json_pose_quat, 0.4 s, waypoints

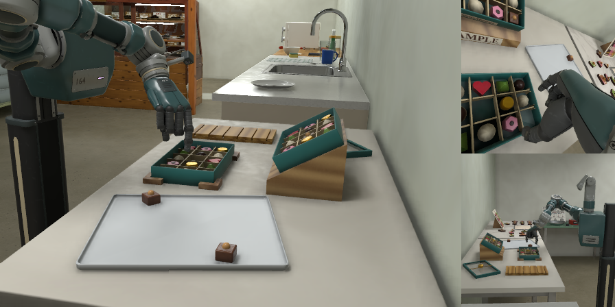R 459 -106 87, 0 1 -100, 90 -44 0, 50, tips 16 3 123, 15 93 126, 6 44 74, -10 41 66, -21 39 59. Base. Camera 992 -927 352, -42 86 -29, 90 44 3
{"arm": {"position": [0.459, -0.106, 0.087], "rotation": [0.002, -0.849, -0.528, -0.002], "gripper": 0.050, "thumb": [0.016, 0.003, 0.123], "index": [0.015, 0.093, 0.126], "middle": [0.006, 0.044, 0.074], "ring": [-0.010, 0.041, 0.066], "little": [-0.021, 0.039, 0.059]}, "base": [0.000, 0.000, 0.000]}

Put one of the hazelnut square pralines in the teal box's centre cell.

{"arm": {"position": [0.525, -0.175, 0.085], "rotation": [-0.001, -0.840, -0.543, -0.002], "gripper": 0.025, "thumb": [0.017, 0.022, 0.106], "index": [0.016, 0.075, 0.108]}}
